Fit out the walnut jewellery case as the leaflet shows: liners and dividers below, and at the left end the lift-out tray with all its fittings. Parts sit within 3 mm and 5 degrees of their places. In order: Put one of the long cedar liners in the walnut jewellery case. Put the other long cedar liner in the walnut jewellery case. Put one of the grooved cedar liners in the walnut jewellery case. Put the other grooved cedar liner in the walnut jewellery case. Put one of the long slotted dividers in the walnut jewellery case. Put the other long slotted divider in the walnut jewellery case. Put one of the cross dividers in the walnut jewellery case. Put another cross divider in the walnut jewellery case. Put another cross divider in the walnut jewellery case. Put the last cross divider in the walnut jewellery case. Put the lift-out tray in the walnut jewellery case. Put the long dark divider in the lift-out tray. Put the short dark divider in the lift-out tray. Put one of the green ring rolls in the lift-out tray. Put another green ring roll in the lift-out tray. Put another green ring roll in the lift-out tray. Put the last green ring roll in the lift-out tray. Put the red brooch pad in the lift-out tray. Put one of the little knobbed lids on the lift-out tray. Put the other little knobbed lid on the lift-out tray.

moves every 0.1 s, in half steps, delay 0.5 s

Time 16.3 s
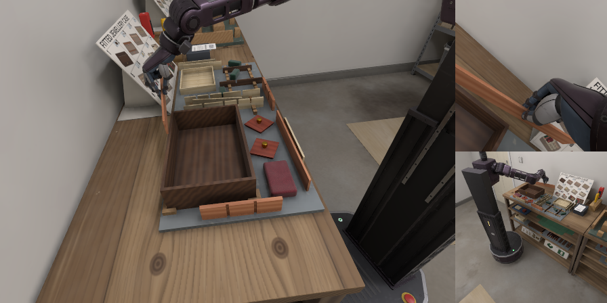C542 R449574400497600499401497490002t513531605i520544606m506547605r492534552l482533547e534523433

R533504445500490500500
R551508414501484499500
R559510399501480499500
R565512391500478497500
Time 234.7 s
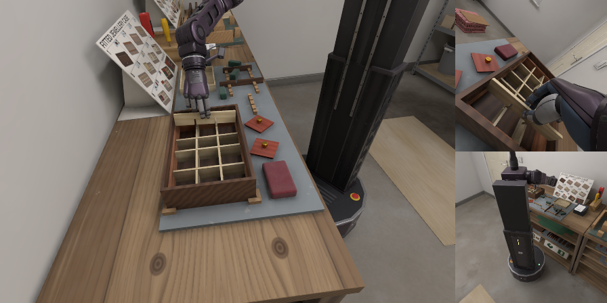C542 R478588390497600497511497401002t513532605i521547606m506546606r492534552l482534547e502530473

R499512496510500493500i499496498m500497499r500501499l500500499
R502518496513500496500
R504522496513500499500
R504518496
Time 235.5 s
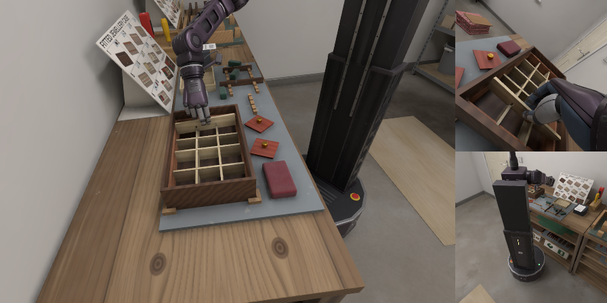C542 R478594390502600503511503401001t512532605i520546605m506546606r492535551l482534547e504531467

R503502497497500500500
R504504502489500500500
R503508506483500499500
R501506507486500499500
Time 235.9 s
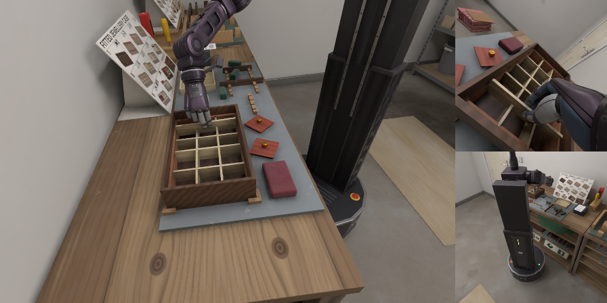C542 R478596390502600506511506401001t512532605i520546605m506546606r492535551l482534547e505531463

R503502503t502506499i499498500
hold
hold
hold
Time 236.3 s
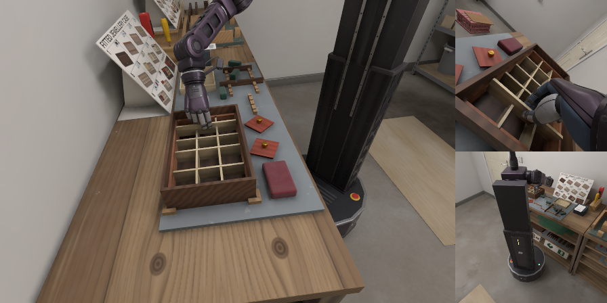C542 R478597389502600502511502401001t512532605i520546605m506546606r492535551l482534547e506532464

hold
hold
R501498501
hold
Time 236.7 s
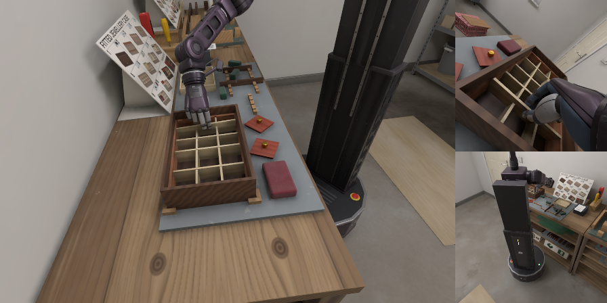C542 R478597390503600497511497401002t513532605i520546606m506546606r492535551l482534546e506534466

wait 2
R503506500
R504512499
R504516499
R503512500
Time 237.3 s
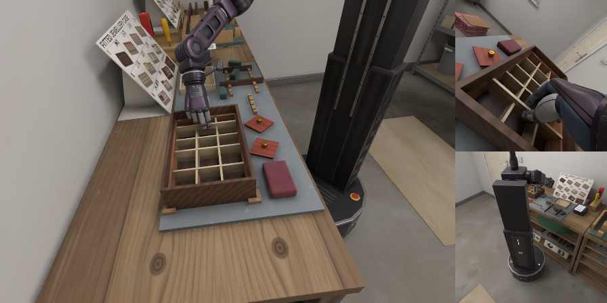C542 R478597390503600497511497401002t513532605i520546606m506546606r492535551l482534547e506534466

hold
hold
hold
R503504500
R503506500
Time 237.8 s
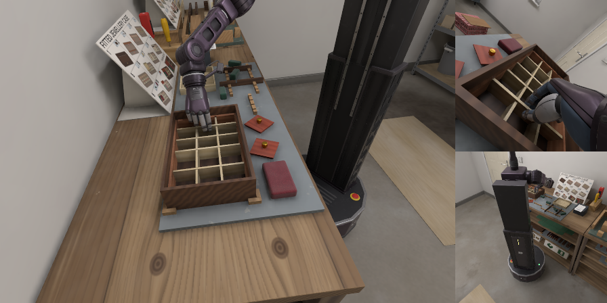C542 R478599390503600497511497401002t513532605i520547606m506546606r492535551l482534547e507535465

hold
hold
hold
Rt501503499i500499499m500499499
Rt499500500i500501500m500499500
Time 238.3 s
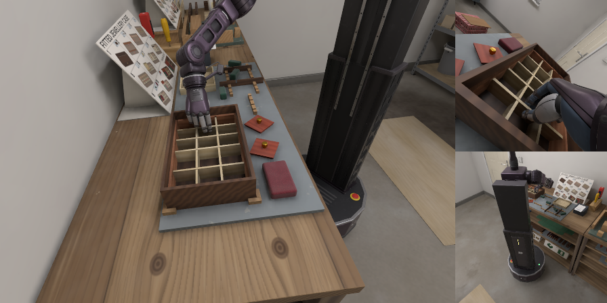C542 R478600390503600497511497401002t513532605i520546606m506546606r492535551l482534547e507535465

Rt500498500i500502500m500502500
Rt500496500i500504500m500504500
Rt500490499i500510500m500510499r500500501l500500501
Rt500487499i500512500m500513499r500500502
Rt500490500i500509500m499510500l500499502
Rt500495500m499505500r500500502l500499502
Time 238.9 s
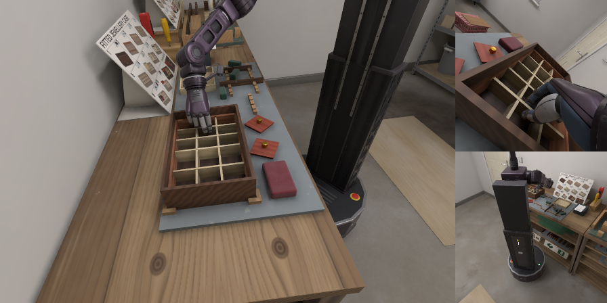C542 R478601390503600497511497401003t513531606i520547606m506547606r492535551l482534546e508535465

Rm499501500
Rr500500501l500500501
Rr500499501l501500501
hold
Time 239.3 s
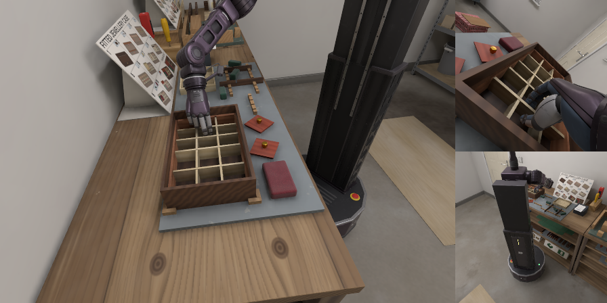C542 R478601390503600497511497401024t513521605i520558606m506557605r492535553l482534547e508535465

R501484499
R501456499r500500501e479478519
R503432500e469466531
R503418500
R504432502
R504462499
R504488499
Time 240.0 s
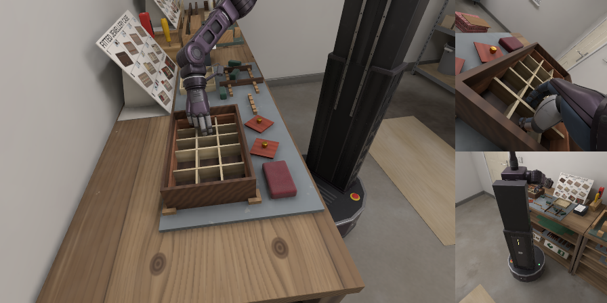C542 R478600390503600497511497401029t513518605i520560606m505560605r492534555l482533550e507535465

hold
hold
B500501500
B503506500
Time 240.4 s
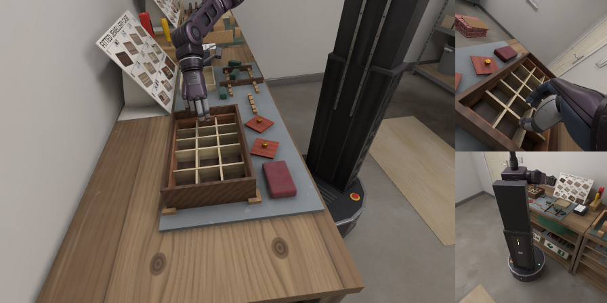C542 R478587390502600497511497401029t513518605i520560606m505560605r492534556l482533550e502529471

B509514499
B515525498
B521535497
B525544497
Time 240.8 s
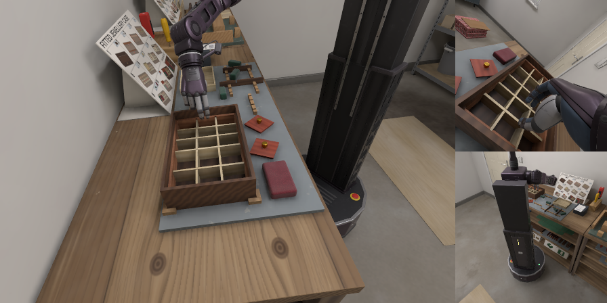C542 R478586390503600497511497401029t513518605i520560606m505560605r492534556l482533550e502528471

B529550497
B531554496
B534558496
B533557496
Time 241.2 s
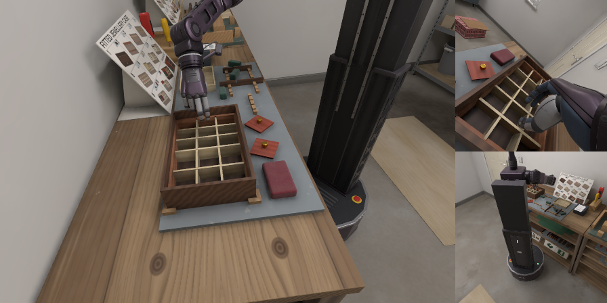C542 R478585385503600497510497401029t513518605i520560606m505560605r492534556l482533550e502528465

B533556496
B530551496
B527546497
B522538497
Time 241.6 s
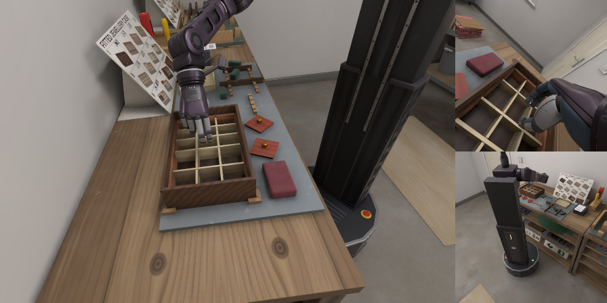C542 R481585362502600497509497400029t513518605i520560606m505560605r492534556l482533550e505528442

B516529498
B511519499
hold
hold
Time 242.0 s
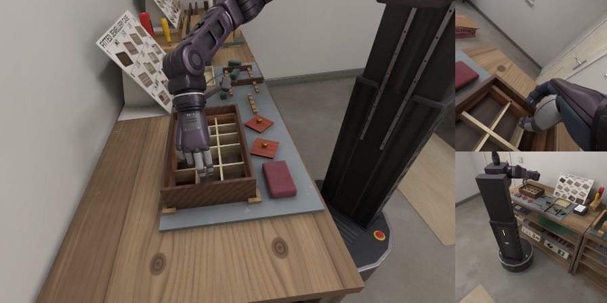C542 R482586336502600497508497400029t513518605i520560606m505560605r492534556l482533550e508528417

hold
hold
hold
hold
